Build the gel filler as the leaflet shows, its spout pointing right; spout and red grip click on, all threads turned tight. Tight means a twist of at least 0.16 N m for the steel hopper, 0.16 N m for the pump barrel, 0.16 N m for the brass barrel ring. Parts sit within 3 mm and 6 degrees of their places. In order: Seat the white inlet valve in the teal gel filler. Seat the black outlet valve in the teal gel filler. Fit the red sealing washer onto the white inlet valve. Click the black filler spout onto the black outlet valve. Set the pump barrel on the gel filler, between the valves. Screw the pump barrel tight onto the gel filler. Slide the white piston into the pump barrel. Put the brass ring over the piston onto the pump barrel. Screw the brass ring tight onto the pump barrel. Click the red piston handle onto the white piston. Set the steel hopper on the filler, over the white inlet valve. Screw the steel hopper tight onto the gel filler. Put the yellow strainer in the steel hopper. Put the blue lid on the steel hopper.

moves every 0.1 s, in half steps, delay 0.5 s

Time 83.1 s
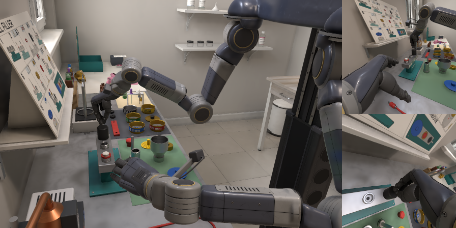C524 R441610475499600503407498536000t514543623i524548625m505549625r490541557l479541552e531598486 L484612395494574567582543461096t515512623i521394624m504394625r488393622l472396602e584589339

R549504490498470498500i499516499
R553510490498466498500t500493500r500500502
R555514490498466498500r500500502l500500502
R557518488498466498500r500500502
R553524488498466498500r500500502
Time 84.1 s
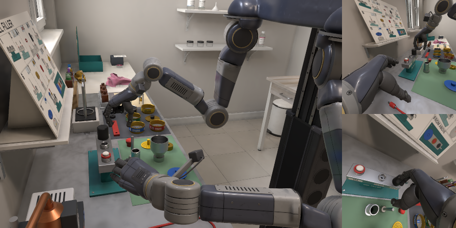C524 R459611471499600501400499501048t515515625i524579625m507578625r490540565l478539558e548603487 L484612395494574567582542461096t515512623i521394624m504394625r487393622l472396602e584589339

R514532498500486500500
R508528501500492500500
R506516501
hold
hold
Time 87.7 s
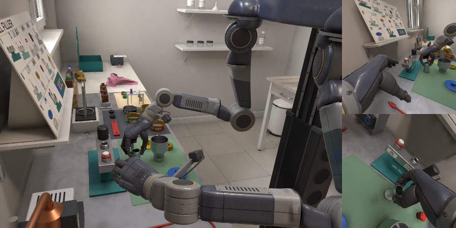C524 R472639468500600500407500463026t515525624i524566625m506566626r490540564l479539557e571604483 L484612395494574567582542461096t515512623i521394624m504394625r487393622l472396602e584589339

R496468500500466500500m499485494r500501497l500501498
R496472498500464500500l500501498
R494472499498464500500
R494472499498464500500i498486495r499501499
R494472499500466500500
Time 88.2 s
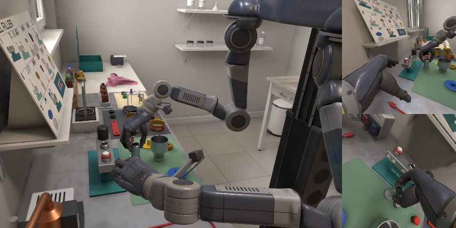C524 R472631468501600500413500451025t515526624i524566625m506566626r491540560l479540554e567604484 L484612395494574567582542461096t515512623i521394624m504394625r487393622l472396602e584589339

R492472497500466500500
R492472497500464500500t502528490r500501499l500501499
R492474497500464500500e446488522
R489474495500464500500
R490474497500466500500
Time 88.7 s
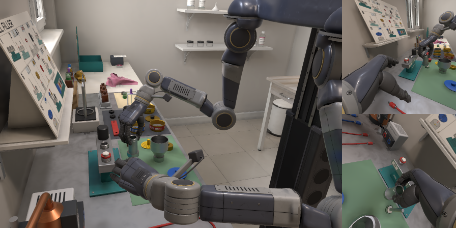C524 R470623467500600500434500425025t515526624i524566625m505566626r490541557l479541552e555604486 L484612395494574567582542461096t515512623i521394624m504394625r487393622l472396602e584589339

R489474495498464500500
R487474495498464500500
R487474495500466500500
R487476495500466500500
R485476494500464500500
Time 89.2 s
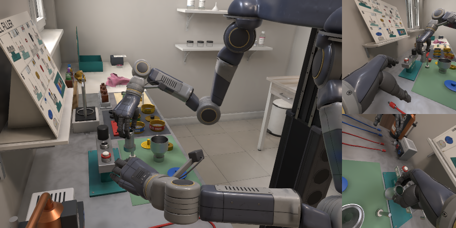C524 R466617466500600500464500407025t515526624i523566625m505566626r490542556l478542551e541602491 L484612395494574567582542461096t515512623i521394624m504394625r487393622l472396602e584589339

R485476494500464500500
R485476494500464500500e450466518
R485478494500464500500e450462524
R483478496500466500500e452458524
R483478494500466500500e452456522
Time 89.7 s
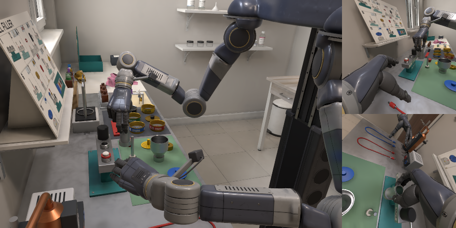C524 R462610465500600500497500400025t515526624i523566625m505566626r490542556l478542551e527596495 L484612395494574567582542461096t515512623i521394624m504394625r487393622l472396602e584589339

R483480494498464500500e454452517
R481482492498464500500e453448513
R481482492500466500500e455446507
R481484492500466502500e456446501
R479486492500464502500e457444491
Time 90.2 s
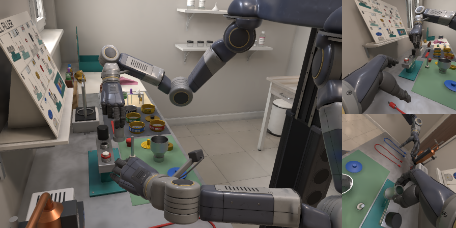C524 R457605463501600500531500405025t515526624i523566625m505566626r490542556l478542551e513586500 L484612395494574567582542461096t515512623i521394624m504394625r487393622l472396602e584589339

R479490492500464500500e456442483
R479496490500466500500e459442478
R479504492500470502500e467450474
R483510494500476502500
R492516497500484500500
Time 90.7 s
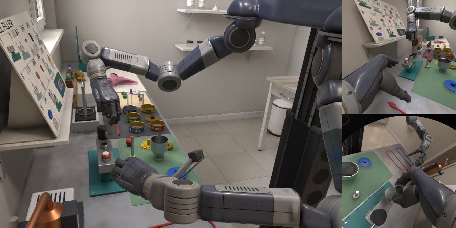C524 R451601461500600500561500421025t515526624i523566625m505566626r490542556l478542551e501573503 L484612395494574567582542461096t515512623i521394624m504394625r488393622l472396602e584589339

R498518498500490500500
R502512500
hold
hold
hold
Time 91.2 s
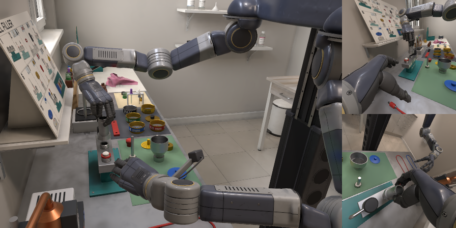C524 R445603458501600500582499442025t515526624i523566625m505566626r490542556l478542551e491559496 L484612395494574567582542461096t515512623i521394624m504394625r487393622l472396602e584589339

hold
hold
R504496500
hold
R504496500
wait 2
R504506498
R506512495
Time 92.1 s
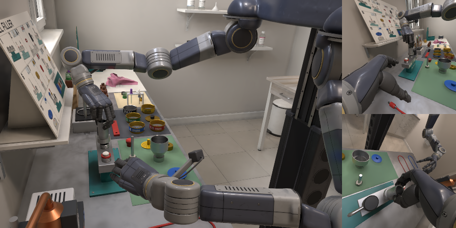C524 R445605458500600500583500444025t515526624i523566625m505566626r490542556l478542551e491559495 L484612395494574567582542461096t515512623i521394624m504394625r488393622l472396602e584589339

R506512497
R504510500
R504510500
R504508500500504500500
R504504500500524500500
R502502500498550500500
R502502500500576500500
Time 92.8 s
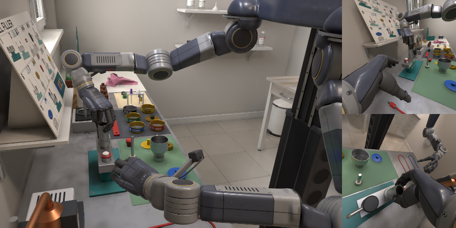C524 R445608458500600500583500444025t515526624i523566625m505566626r490542556l478542551e492560494 L484612395494574567582542461096t515512623i521394624m504394625r487393622l472396602e584589339

R502502500500596500500
R502502500500602500500e571576542
R502500500500602500500
R502500500500604500500
R502500498500604500500
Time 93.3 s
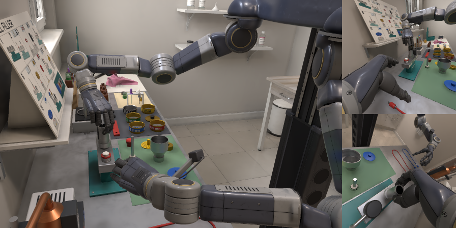C524 R446609458501600500565500424025t515526624i524566625m505566625r490542556l478542551e495565498 L484612395494574567582542461096t515512623i521394624m504394625r487393622l472396602e584589339

R502500500500602500500
R502500500500602500500
R502500500500602500500
R502500500500602500500
R502500500500602500500
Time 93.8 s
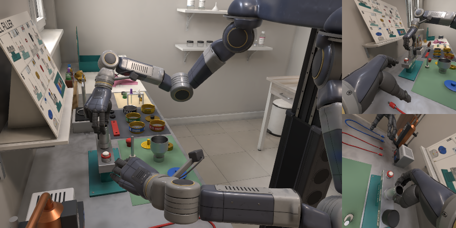C524 R446609458501600500475500403025t514526624i524566625m505566625r490542556l478542551e514584507 L484612395494574567582542461096t515512623i521394624m504394625r487393622l472396602e584589339

R502500500502602500500e496504468
R502500500502602500500
R502498500502602500500
R502498500500602500500
R502498500500598500500
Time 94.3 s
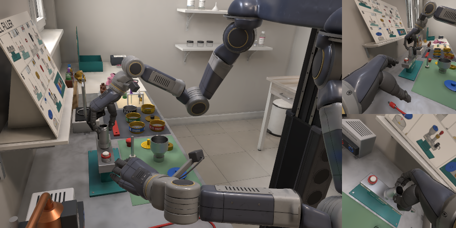C524 R446609458500600499403500476025t513526624i524565625m505566625r490542556l478542551e530597498 L484612395494574567582542461096t515512623i521394624m504394625r487393622l472396602e584589339

R504498500502580500500e449470459
R504498500502558498500
R504498500500548498500
R502496500500546500500e481482456
R502496500500544500500e500490428
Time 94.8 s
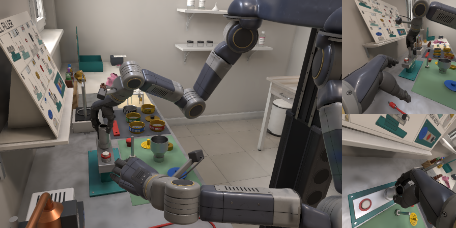C524 R445609458499600499419500558025t513526624i524565625m505566626r490542556l478542551e523595489 L484612395494574567582542461096t515512623i521394624m504394625r487393622l472396602e584589339

R502496500500540500500e512492412
R502496500500538500500e512486414
R502496500500538500500t505528490i498486495r500501500e505478423
R504496500500538500500e501472434
R504496500500542500500e495462436
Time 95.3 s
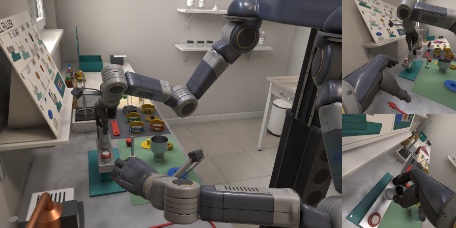C524 R445609458499600500461500592025t513526624i524565625m505566626r490542556l478542551e514589479 L484612395494574567582542461096t515512623i521394624m504394625r487393622l472396602e584589339

R502496500500550500500e486448433
R502498500500548500500e482446444
R502498500500526500500
R502496500
hold
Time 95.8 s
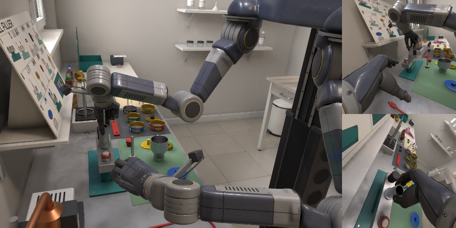C524 R446609458500600500497500600025t514526624i524566625m505566626r490543556l478542551e517585457 L484612395494574567582542461096t515512623i521394624m504394625r487393622l472396602e584589339

hold
R502498500t502517496i498490498m501491497
Rt500503500i500498500m500498500
Rt500499500i500501500m500501500
Rt500498500i500502500m499502500
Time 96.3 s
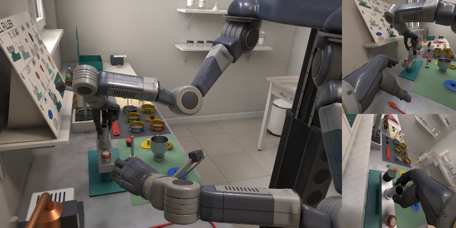C524 R446609458500600500524500597025t515526624i524566625m505566626r490543556l478542551e514576447 L484612395494574567582542461096t515512623i521394624m504394625r487393622l472396602e584589339

Rt500497499i500503499m500503499
Rt500494499i500506499m500506499r500499501l500499501
Rt500493500i499509500m500509499r500500503
Rm500506500r500499504l501498505
Ri499502501m501502500r500499503l500499503
Ri500499500r500497504l501499506
R502500502500490500500i500498500r500498504l500499504e507500493
R502500502500466500500t500501500l501499504e529516489
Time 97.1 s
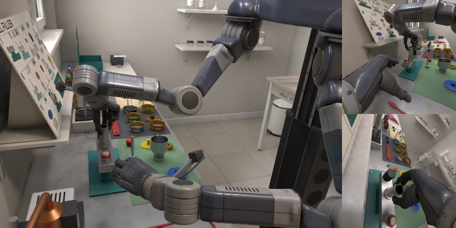C524 R446609457500600500523500597034t515522624i525571625m506571625r490543556l478542551e514576447 L484612395494574567582543461096t515512623i521394624m504394625r487393622l472396602e584589339

R502498502500442500500r500500502l500500502
R502498502500418500500r500500502
R502498502498404500500
R504500502500398500500
R502500502500398500500
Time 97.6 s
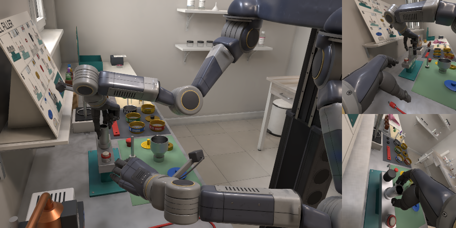C524 R446610457500600500520500598045t515517624i524576625m506576625r490540562l479540558e515576446 L484612395494574567582542461096t515512623i521394624m504394625r487393622l472396602e584589339

R502500502500398500500
R502500502500398500500
R502498502500398500500
R502498504498400500500
R500500504498400500500
